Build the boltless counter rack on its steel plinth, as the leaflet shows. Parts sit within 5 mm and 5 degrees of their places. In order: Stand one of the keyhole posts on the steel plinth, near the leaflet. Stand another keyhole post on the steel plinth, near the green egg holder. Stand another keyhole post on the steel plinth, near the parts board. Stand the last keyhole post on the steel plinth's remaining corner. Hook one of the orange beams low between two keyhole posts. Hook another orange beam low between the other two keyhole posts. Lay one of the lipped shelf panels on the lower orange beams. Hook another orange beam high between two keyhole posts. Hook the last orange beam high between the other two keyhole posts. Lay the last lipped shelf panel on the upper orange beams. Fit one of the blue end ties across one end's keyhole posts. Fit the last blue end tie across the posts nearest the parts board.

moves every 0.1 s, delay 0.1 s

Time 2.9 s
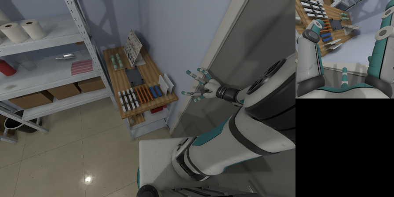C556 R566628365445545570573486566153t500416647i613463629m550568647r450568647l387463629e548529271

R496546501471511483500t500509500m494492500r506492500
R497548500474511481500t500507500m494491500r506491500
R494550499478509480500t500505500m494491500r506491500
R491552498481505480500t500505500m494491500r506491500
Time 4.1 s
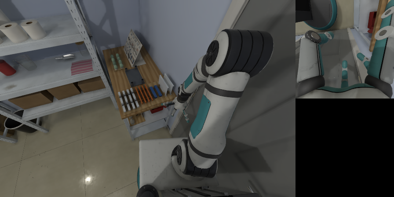C556 R554695357503600500562498579081t500445647i613463629m526537647r474536647l387463629e548540309

R497516494496495496500t500510500m493490500r507490500
R500505496t500511499m493490499r507490499
R501500498500500500500t500511499r504495499
Rt500511500m496495500r503495500
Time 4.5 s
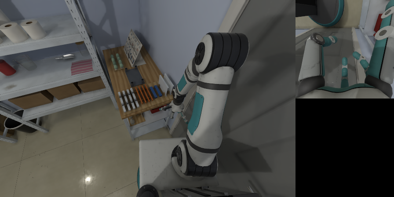C556 R553701355508600495556500583054t500458647i613463629m518525647r482525647l387463629e546545318

R501499500t500511500m497496500r503496500
Rt500511500
Rt500502499m498497499r502497499
R502498499t500508497i498501502m495493497r505492497l502501502
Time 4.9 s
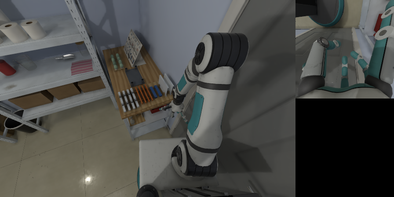C556 R553701355508599494557500583037t500471646i613463629m515520647r485521647l387463629e546546318

Rt500502500i500501500m500501500r500499500l500501500
Ri500500499m501502501r499501501l500500499
Rt500498501i501500499m501501501r499502501l499500499
Rt500506497i497500502m496495497r504495497l503500502
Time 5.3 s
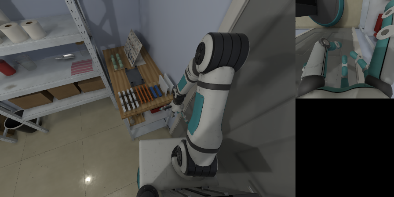C556 R553701355508600495557500582033t500474646i612464630m514519646r486519646l388464630e546545318

Rt500502500i501499500m501501500r499501500l499500500 B500501500
Rt500503499i499500501m499498499r501499499l501500501 B501505498
Rt500505498i496501503m498496498r503497498l504501504 B502512496
Rt500499501i501500499m502502501r498503501l499500499 B503519493
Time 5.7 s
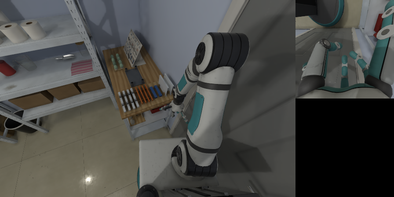C556 R553701355508600495557500582029t500477645i612463630m513517645r487517645l388464630e546545318

Rt500497502 B503526491
B504533489
Rl497499497 B505539487
B507544484
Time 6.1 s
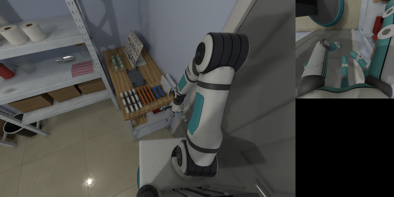C556 R553701355508600495557500582033t500475646i612463629m514519646r486520646l390465632e547545318

B508550482
B509555481
B509559479
B509563478
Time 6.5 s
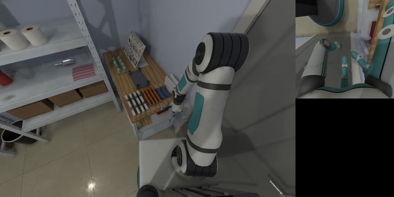C556 R553701355508600495557500582034t500475646i613463629m515520646r485520646l389464631e548545318

B510566477
B511569476
B511571475
B511572475
